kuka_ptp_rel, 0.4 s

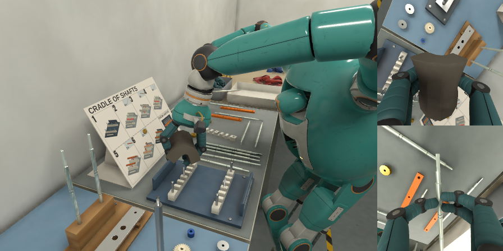R joints 122 120 -123 107 99 -73 91, 320 -547 109, -6 1 -100, 8 -100 -2, 3, tips 0 -11 129, 12 9 129, -12 9 130. L joints 135 70 -118 96 -74 60 45, 578 255 220, 27 0 -96, 96 0 27, 24, tips 0 22 146, 12 -19 147, -12 -19 147. Torso joints 439. Base. Camera 633 771 554, -13 -89 -43, -99 14 1

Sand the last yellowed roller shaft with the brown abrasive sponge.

R: PTP_REL {A1 -9.84, A2 -12.77, A3 -5.01, A4 -18.38, A5 11.35, A6 16.04, A7 14.43}
R: GRIP(0.0)
L: PTP_REL {A1 0.07, A2 0.12, A3 -0.01, A4 0.12, A5 -0.04, A6 0.01, A7 0.03}
L: GRIP(20.8)
